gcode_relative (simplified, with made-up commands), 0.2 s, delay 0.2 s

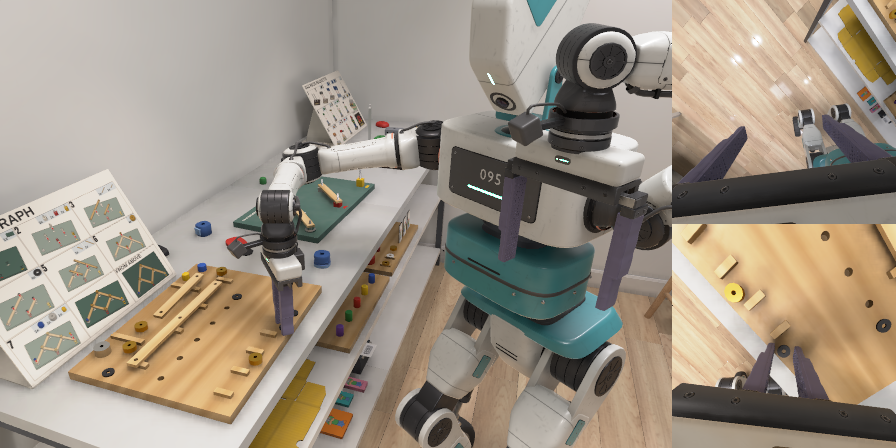R 486 -204 810, 1 0 -100, -22 -98 0, 32. L 349 268 1107, 0 0 -100, 0 -100 0, 128. Base. Camera 884 574 1442, -51 -75 -43, -82 57 -2

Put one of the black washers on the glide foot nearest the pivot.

T1 G91 G1 X-0.1 Y-0.2 Z3.0 A0.0 B0.0 C0.0 S0.0
